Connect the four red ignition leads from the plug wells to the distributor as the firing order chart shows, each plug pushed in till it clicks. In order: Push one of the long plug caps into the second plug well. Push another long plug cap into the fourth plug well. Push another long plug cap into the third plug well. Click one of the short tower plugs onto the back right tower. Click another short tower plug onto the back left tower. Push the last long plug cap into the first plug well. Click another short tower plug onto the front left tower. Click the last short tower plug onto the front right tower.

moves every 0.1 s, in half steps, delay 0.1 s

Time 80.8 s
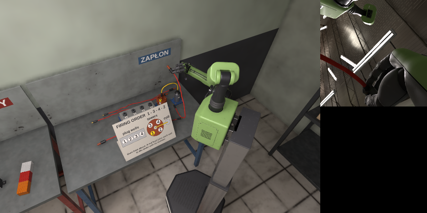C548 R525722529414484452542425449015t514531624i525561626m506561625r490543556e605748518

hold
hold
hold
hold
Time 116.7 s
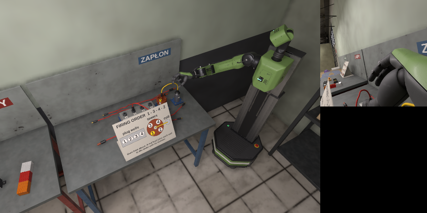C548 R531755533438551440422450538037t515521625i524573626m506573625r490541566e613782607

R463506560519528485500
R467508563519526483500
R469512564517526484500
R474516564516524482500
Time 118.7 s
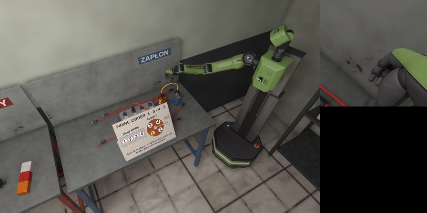C548 R524802596504600506445497583037t515521625i524573626m506573625r490541566e603774596

R527590516498516481500
R525578511498512486500
R520562506500510489500
R516546506499508494500
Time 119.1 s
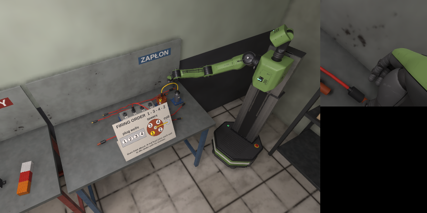C548 R529819599518598504454505588037t515521625i524573626m506573625r490541566e604776594

R510526502
hold
hold
R500498500
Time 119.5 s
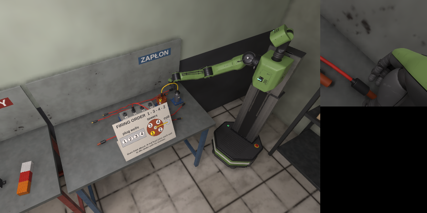C548 R531825599521598503457506590037t515521625i524573626m506573625r490541566e605778593

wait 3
R501500502 B501500500
B502500500
hold
R502500499
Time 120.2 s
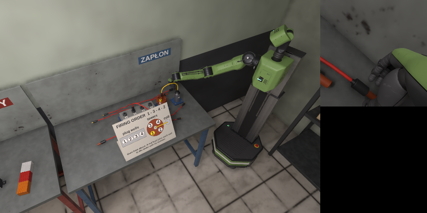C548 R531825599521598503457506590037t515521625i524573626m506573625r490541566e605778593

R503498501500500500500
hold
hold
hold
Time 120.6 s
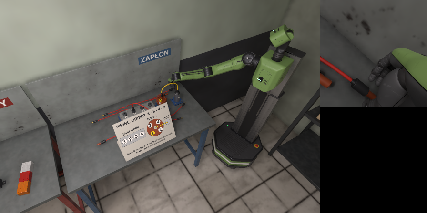C548 R531825599521598504457506590037t515521625i524573626m506573625r490541566e605778593

R503502516502500495500
R508504532503500492500
R506504534503500492500
R506502528503500492500
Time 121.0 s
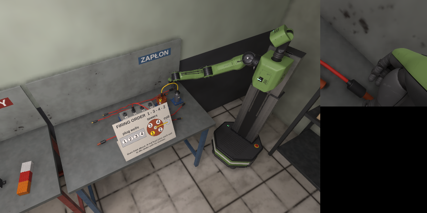C548 R532826604525597505457506590037t515521625i524573626m506573625r490541566e604777594

R503500516
hold
hold
B501500500
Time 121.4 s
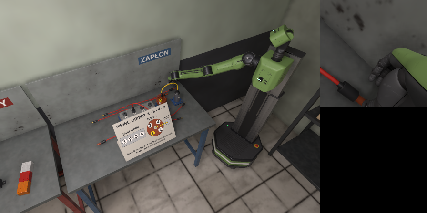C548 R533826607528596506458506590037t515521625i524573626m506573625r490541566e604776594

B509500500
B520500500
B525500500
B519500500
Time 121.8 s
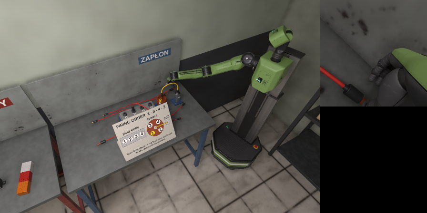C548 R529826603527596506458506590037t515521625i524573626m506573625r490541566e601776592

hold
hold
hold
hold
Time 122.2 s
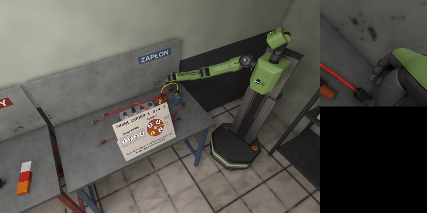C548 R527826601527596506458506590037t515521625i524573626m506573625r490541566e597776589

hold
hold
hold
hold
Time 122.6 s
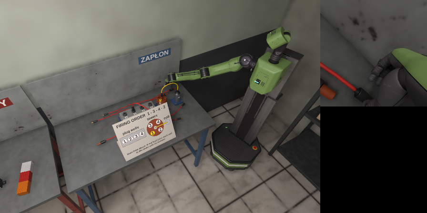C548 R526826601528596506458506590037t515521625i524573626m506573625r490541566e597776589

hold
hold
R500510496500498500500
R501520493500494500500
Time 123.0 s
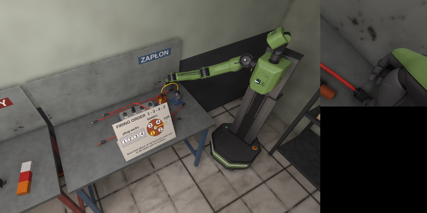C548 R526826601527596506457506590037t515521625i524573626m506573625r490541566e597776589

R501526493
R500526496498498501500
R501520497
R501514497
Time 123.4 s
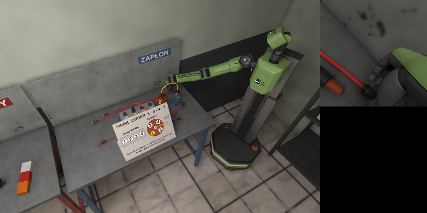C548 R526832600527596506455507589037t515521625i524573626m506573625r490541566e598778588

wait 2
R500504500
hold
Rt500505500i500495500m500496500
Rt500506500i500495500m500495500
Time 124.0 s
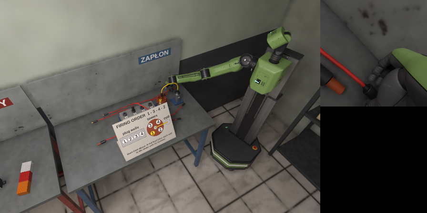C548 R526833600526596506455507589037t515521625i524572625m506573625r490541566e598778588

Ri500495500m500495500
Rt500506500i500494500m500495500
R501504497t500505500i500495500m500495500
Rt500505500i500494500m500495500
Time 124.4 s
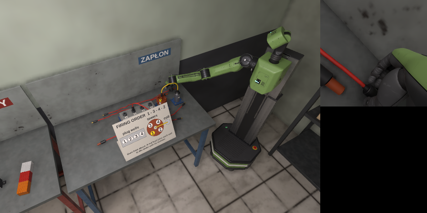C548 R526833600526596506455507589025t515527625i524568626m506567625r490541566e598778588

Rt500505500i500494500m500495500
Rt500501500i500494500m501500500
Rt500509497i500496498m500496498
Rt501519493i499493497m500493496r500500497
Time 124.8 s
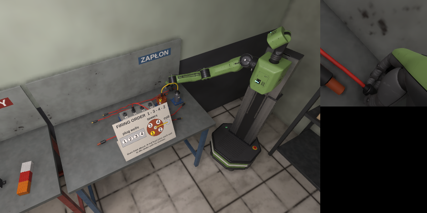C548 R526833600526596506455507589018t515529625i524563626m506563626r490541566e598778588

Rt502526490i498491496m499489495
R499498498t503524491i498490496r500500497
R499490498t503522492i498489497r500500497
R500480500t502518494i499490497m500490496
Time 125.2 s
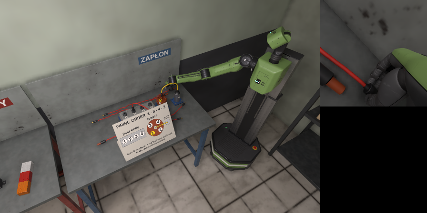C548 R526833599527596506455507589016t515532624i523563625m506563625r490541563e598778587

R500474500502500499500t501515496i499492498m500492497r500500497
R500470500t501515495r500500497
R500468500
R502472499502500499500r500501497
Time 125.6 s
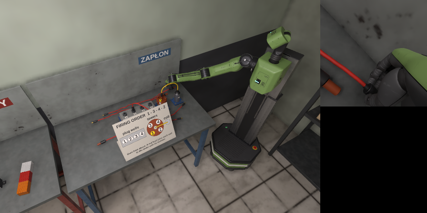C548 R526827599527596507455506589016t515532624i523563625m506563625r490541559e598777589

R502478499
hold
R500496500r500501499
hold
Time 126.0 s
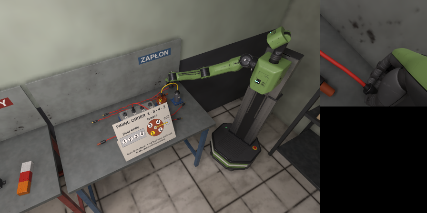C548 R526823599527596508455506589016t515532624i523563625m506563625r490542557e598776589

hold
R497484503503496501500
R491466509503488503500
R488448512507480501500
R487436515510476502500
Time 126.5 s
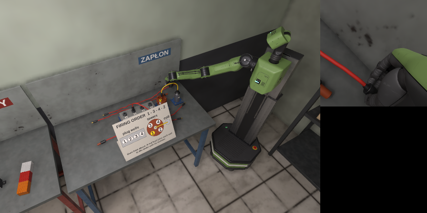C548 R525820600526596510451504587016t515532624i523563625m506563625r490542556e598775591

R486430513512472503500
R487428510514468502500
R492432506516468502500
R495436502517468503500
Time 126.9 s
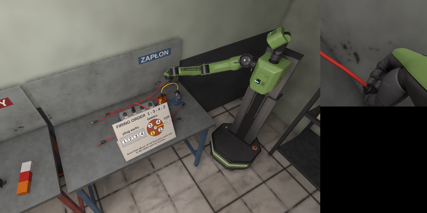C548 R522805604521595524434496575016t515532624i523563625m506563625r490542556e598773597

R496440500519468503500
R497440499519468503500
R499442498521470504500
R500442496521472504500
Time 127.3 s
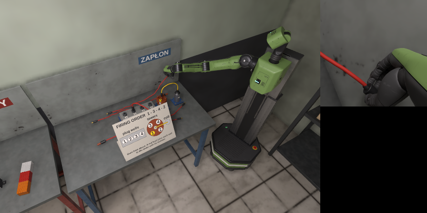C548 R521791605511591541418485555016t515532624i523563625m506563625r490542556e600770604

R500440496521472504500
R500438496522474505500
R503434497523474507500
R502430495526474508500
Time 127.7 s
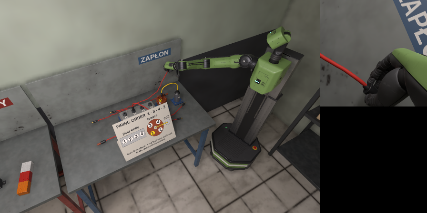C548 R520778605497582557409475533016t515532624i523563625m506563625r490542556e601766610

R502428495526476510500
R504424494526478510500
R504422494526480510500
R503420492527480512500
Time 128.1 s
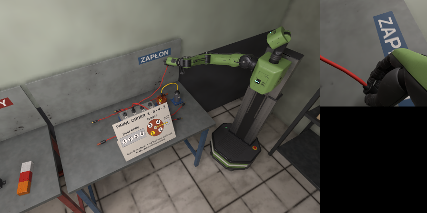C548 R520759604478566571407463506016t515532624i523563625m506563625r490542556e603756619

R503416492528480514500
R503414492528482514500
R503410492530486513500
R502406495530488513500
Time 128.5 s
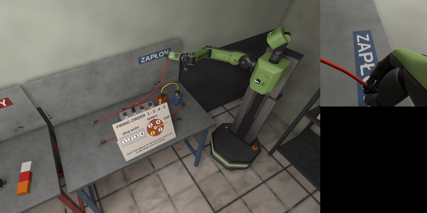C548 R520742603463550579412455487016t515532624i523563625m506563625r490542556e604746624

R501404497530490513500
R500402500528494514500
R501404502528496514500t502516495i499491497r500501500
R501406502527500512500t502518494i499490496m500491496
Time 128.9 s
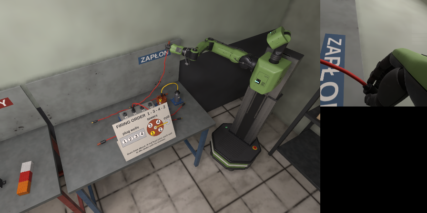C548 R520720603453527584418452470016t515532624i523563625m506563625r490542556e606729628

R503412503525500511500t502521493i499489496m499489496
R505420502520502511500t502522492i499489496
R507428501517504510500
R510434498518504507500
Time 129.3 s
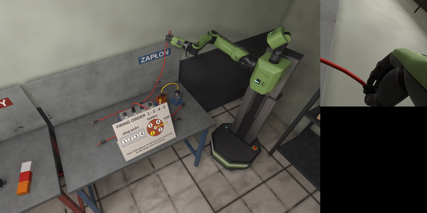C548 R520700604452506588422451461016t515532624i524563625m506563625r490543556e609714628

R511440495517504508500
R511444495516504506500
R513446494515504504500t502515496i499492498m500492497
R515448494513502505500t502516495
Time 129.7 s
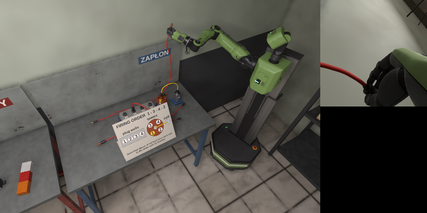C548 R523685603455491589423453457016t515532624i524563625m505563625r490543556e612702626

R516450493513502505500t502515496
R519452489511502506500t502516495
R520452487511500506500
R522454486510500507500
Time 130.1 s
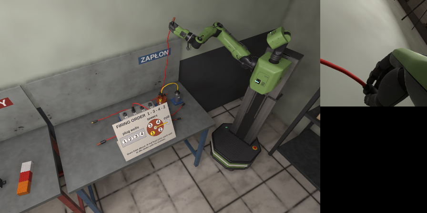C548 R527674601457481588424454453016t516531624i524563625m506563625r490543556e615696625

R524452485508498508500
R526452484508496508500t502518494i498491497
R528450483508494508500t502520493i498490497m500491496
R531448482509494509500t502523492i498489496m500490495
